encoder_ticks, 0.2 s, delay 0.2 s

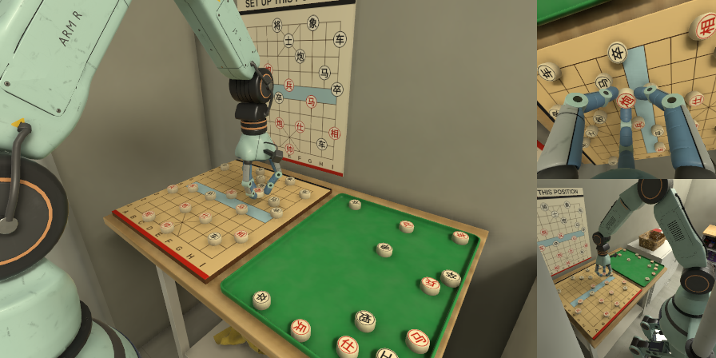R joints -1 24 107 0 39 -125, 449 7 65, -1 0 -100, -59 81 0, 26, tips 0 -21 146, 17 11 147, -18 10 146. Torso joints 189. Base. Camera -104 -380 413, 76 49 -43, 52 -85 -4
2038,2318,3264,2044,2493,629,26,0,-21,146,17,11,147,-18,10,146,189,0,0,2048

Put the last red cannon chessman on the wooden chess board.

1913,2389,3137,2019,2549,442,11,0,-18,145,12,7,145,-14,7,144,189,0,0,2048
